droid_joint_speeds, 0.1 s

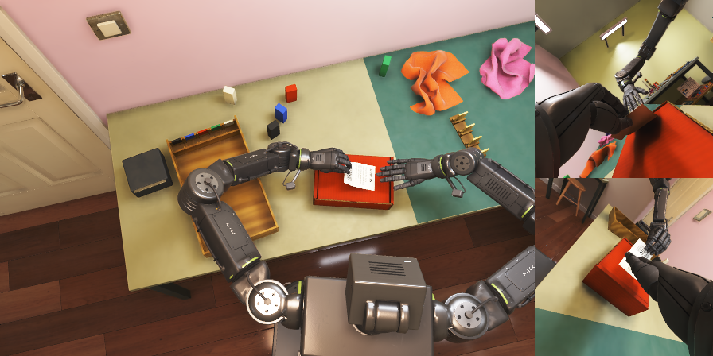R joints 84 58 -99 102 124 -50 -64, 463 -155 85, -1 13 -99, -1 99 13, 25, tips 47 87 62, 22 121 81, 4 129 86, -14 119 85, -34 103 72. L joints 93 42 -126 95 32 45 44, 473 29 123, 0 -75 -67, -1 67 -75, 0, tips 12 -35 104, 16 -44 105, 4 -45 105, -10 -42 102, -24 -42 92. Torso joints 640. Base. Camera 9 157 1448, 30 7 -95, 9 -100 -5

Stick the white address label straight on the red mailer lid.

[-0.10, -0.18, -0.03, -0.03, -0.12, 0.17, 0.10, 0.69, 0.000, 0.000, 0.000, 0.000, 0.000, 0.000, 0.000, 0.000, 0.000, 0.000, 0.000, 0.000, 0.000, 0.000, 0.000, -0.13, -0.01, 0.01, -0.10, -0.03, 0.07, -0.06, 1.00, 0.000, 0.000, 0.000, 0.000, 0.000, 0.000, 0.000, 0.000, 0.000, 0.000, 0.000, 0.000, 0.000, 0.000, 0.000, 0.000, 0.000, 0.000, 0.00]
